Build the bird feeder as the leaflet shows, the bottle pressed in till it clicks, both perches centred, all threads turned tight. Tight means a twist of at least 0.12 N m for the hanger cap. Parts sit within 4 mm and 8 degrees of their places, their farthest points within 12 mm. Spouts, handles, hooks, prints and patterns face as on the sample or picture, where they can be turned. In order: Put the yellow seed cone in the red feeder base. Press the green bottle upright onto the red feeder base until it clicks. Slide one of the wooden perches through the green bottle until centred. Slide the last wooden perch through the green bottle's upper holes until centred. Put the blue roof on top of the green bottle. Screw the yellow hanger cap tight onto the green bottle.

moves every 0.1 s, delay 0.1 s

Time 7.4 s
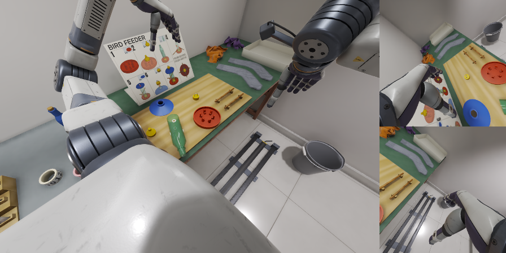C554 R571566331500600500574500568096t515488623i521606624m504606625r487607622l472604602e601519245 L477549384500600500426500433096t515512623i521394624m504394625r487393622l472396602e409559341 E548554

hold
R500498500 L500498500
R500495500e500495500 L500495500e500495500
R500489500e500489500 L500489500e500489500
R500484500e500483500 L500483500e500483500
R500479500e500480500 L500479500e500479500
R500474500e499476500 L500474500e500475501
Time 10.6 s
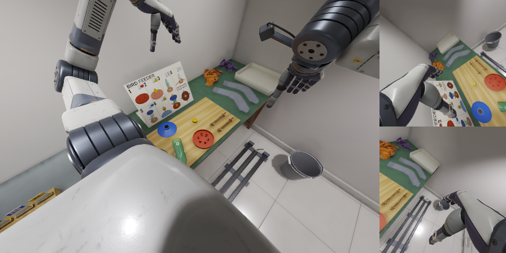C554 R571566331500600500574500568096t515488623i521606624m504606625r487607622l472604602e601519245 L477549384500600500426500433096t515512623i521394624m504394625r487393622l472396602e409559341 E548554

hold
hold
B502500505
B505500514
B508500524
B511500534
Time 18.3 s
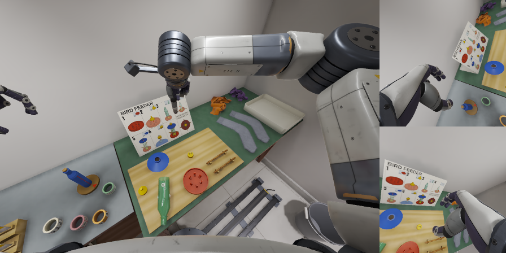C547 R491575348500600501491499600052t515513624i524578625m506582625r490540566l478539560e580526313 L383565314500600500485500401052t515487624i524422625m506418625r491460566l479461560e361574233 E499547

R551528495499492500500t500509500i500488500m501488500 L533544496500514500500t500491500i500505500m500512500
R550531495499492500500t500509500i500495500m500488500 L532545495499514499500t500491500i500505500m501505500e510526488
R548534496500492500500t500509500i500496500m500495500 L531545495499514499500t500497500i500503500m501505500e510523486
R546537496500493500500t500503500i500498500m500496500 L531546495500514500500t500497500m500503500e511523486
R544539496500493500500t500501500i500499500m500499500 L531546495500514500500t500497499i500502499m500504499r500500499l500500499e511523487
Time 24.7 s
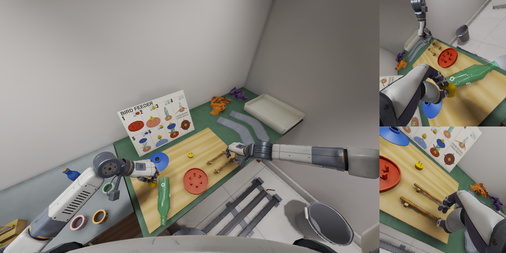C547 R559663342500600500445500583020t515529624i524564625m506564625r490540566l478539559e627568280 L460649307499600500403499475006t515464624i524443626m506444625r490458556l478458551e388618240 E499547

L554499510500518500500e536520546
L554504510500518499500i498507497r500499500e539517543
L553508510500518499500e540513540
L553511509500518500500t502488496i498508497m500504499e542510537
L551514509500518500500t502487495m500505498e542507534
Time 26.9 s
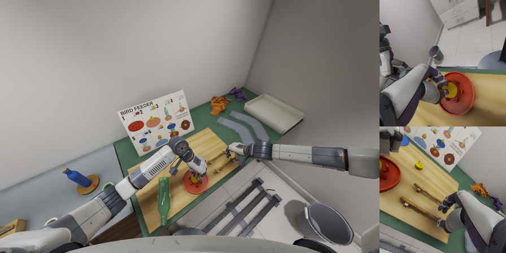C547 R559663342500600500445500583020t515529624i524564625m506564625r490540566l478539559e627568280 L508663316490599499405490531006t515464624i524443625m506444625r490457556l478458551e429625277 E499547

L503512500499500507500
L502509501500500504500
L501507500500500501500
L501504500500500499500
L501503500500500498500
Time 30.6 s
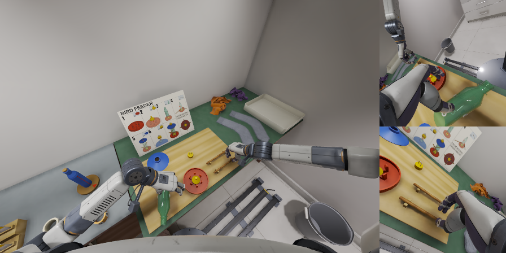C547 R559663342500600500445500583020t515529624i524564625m506564625r490540566l478539559e627568281 L474653291500600500400500493078t515500624i524407626m506407626r490460566l479461560e390619237 E499547

L485500489500495500500e487489480
L493500495e495495491
L498500499
hold
hold
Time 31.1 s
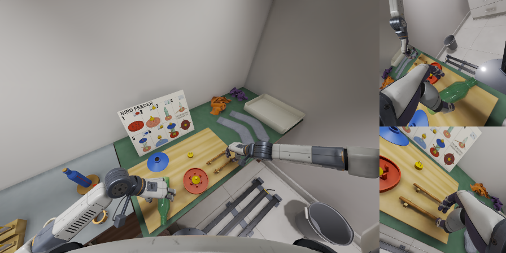C547 R559663342500600500445500583020t515529624i524564625m506564625r490540566l478539559e627567281 L468653287500600500401500487078t515500624i524407626m506407626r490460566l479461560e386616231 E499547

hold
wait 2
L500505500
L500511500
L500519500
L500524500500499500500
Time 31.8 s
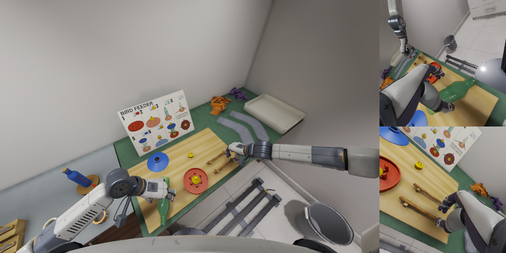C547 R559663342500600500445500583020t515529624i524564625m506564625r490540566l478539559e627567281 L468656287500600500401500487078t515500624i524407626m506407626r490460566l479461560e387616230 E499547

L500528500
L500527500
L500523500
L500518500
L500513500
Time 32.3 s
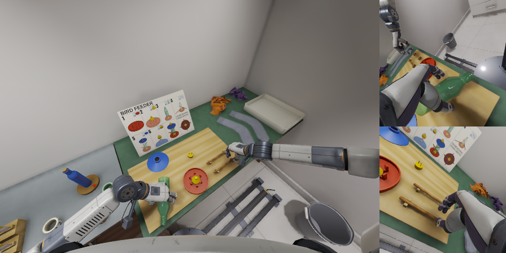C547 R559663342500600500445500583020t515529624i524564625m506564625r490540566l478539559e627568281 L468669287500600499401500486078t515500624i524407626m506407626r490460566l479461560e389618228 E499547

L500507500
L500503500
L500501500
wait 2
Lt500495500i500503500m500505500
hold
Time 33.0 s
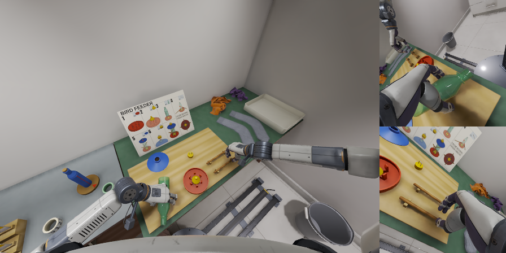C547 R559663342500600500445500583020t515529624i524564625m506564625r490540566l478539559e627568281 L468672287500600500401500486078t515499624i524407626m506407626r490460565l479461560e389618228 E499547

Lt500495500m500505500
Lt500495500i500503500m500505500
Lt500495500m500505500
Lt500496500i500503500m500505500
Lt500496500i500503500m500505500
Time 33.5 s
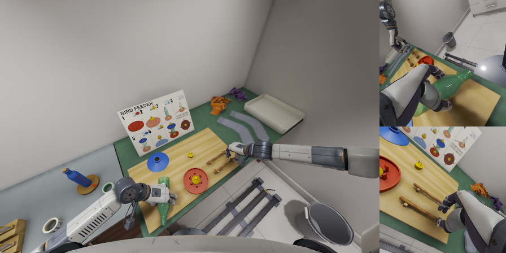C547 R559663342500600500445500583020t515529624i524564625m506564625r490540566l478539559e627568281 L468672287500600500401500486063t515491624i524412626m506415626r490460565l479461560e389618228 E499547

Lt500496500i500503500m500505500
Lt500496500i500503500m500502500
Lt500501500i500503500m500500499
Li500503500
Li500504500
Li500504500
Lt500499500i500500499
Lt500486499i499505499m500506499r500500499l500499498
Lt501472496i499512499m500513498r500500497l500500497
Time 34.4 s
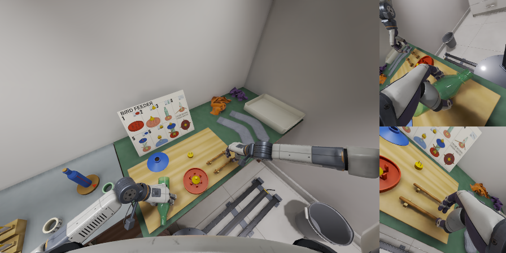C547 R559663342500600500445500583020t515529624i524564625m506564625r490540566l478539559e627568281 L468672287500600500401500486057t515490624i524418625m506418625r490460565l479461560e389618228 E499547

Lt502463491i499518497m500517496
Lt502465491r500500497l501500497
L500498500t503464491i498520497m499519496r500500497
L500494500l501499498
L500488500r499500497l500500498
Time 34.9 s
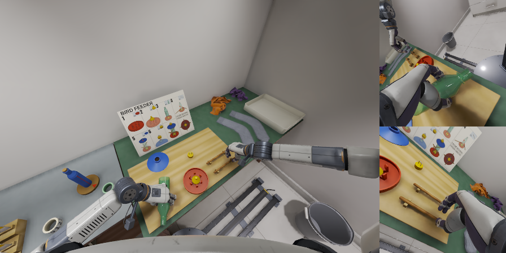C547 R559663342500600500445500583020t515529624i524564625m506564625r490540566l478539559e627567281 L468671287500600500401500486052t515487625i524420625m506419625r491460561l479461555e389618228 E499547

L500480500499499500500e499499502
L501473501496497500500m500518495r500499497l500500498e500500505
L502469502492494499500e501501509
L503468505487490497500
L505469507481485495500t503463490r499499499l500499499
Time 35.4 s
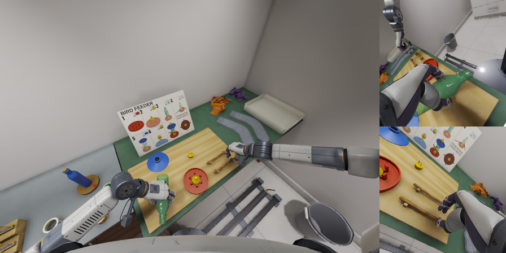C547 R559663342500600500445500583020t515529624i524564625m506564625r490540566l478539559e627568281 L469659288501600492402500481052t515487625i523420625m506420625r490459557l479460553e389618231 E499547

L507471510477481493500
L510475511476480491500
L514477513476480489500r500499499l500499499
L517480515477480487500
L521482517479480485500
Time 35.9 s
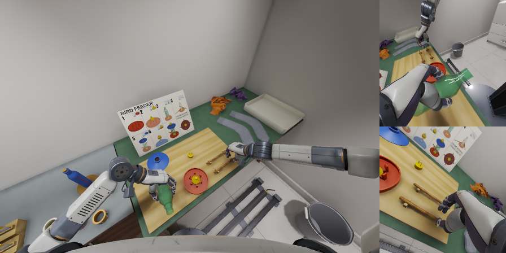C547 R559663342500600500445500583020t515529624i524564625m506564625r490540566l478539559e627568281 L475645292525587458414500449052t515487625i523420625m507419625r490458556l478459551e395623238 E499547

L524485518480480484500
L528488519481480483500e531518496
L532491522482480482500
L537493523483479480500
R500500500 L539495525485480479500
